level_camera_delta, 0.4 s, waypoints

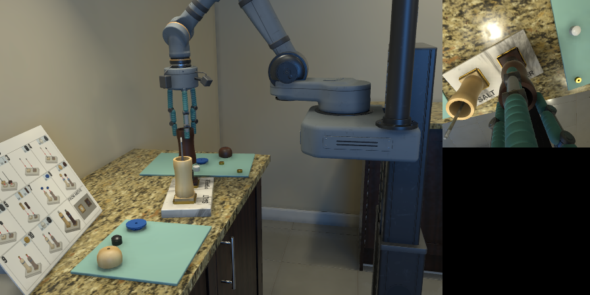R -124 310 1304, 1 100 0, -24 0 97, 52. Base. Camera 512, -1 27 96, 100 4 0

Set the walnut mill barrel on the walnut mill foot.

R500505500500500500492 B500499500
